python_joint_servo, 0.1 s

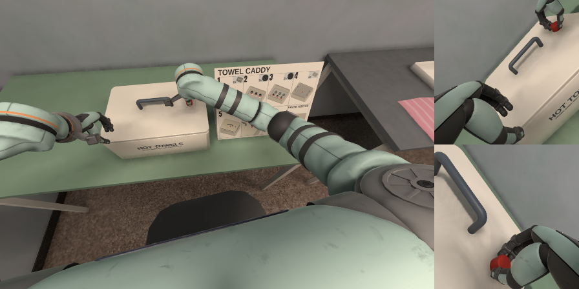R joints 54 17 -44 91 50 -106 86, 543 -8 950, 5 -3 -100, 99 10 5, 16, tips 14 24 104, 19 52 105, 4 54 106. L joints 52 84 -53 139 73 -82 95, 402 245 1007, -1 0 -100, -100 8 1, 29, tips 13 -19 104, 18 -60 105, 3 -60 105. Torso joints 295. Base. Camera 98 -14 1404, 45 -12 -88, -22 -97 2
right.servo_j([0.951, 0.293, -0.770, 1.596, 0.867, -1.856, 1.494])
right.gripper.move(0.016)
right.move_thumb(0.014, 0.024, 0.104)
right.move_index(0.019, 0.052, 0.105)
right.move_middle(0.004, 0.054, 0.106)
left.servo_j([0.900, 1.466, -0.922, 2.428, 1.273, -1.429, 1.652])
left.gripper.move(0.029)
left.move_thumb(0.013, -0.019, 0.104)
left.move_index(0.018, -0.060, 0.105)
left.move_middle(0.003, -0.060, 0.105)
torso.move(0.295)
base.move(0.000, 0.000, 0.000)

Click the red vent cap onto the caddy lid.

right.servo_j([0.950, 0.292, -0.771, 1.594, 0.864, -1.851, 1.492])
right.gripper.move(0.001)
right.move_thumb(0.015, 0.050, 0.093)
right.move_index(0.017, 0.037, 0.099)
right.move_middle(0.004, 0.043, 0.101)
left.servo_j([0.899, 1.466, -0.922, 2.429, 1.272, -1.428, 1.652])
left.gripper.move(0.028)
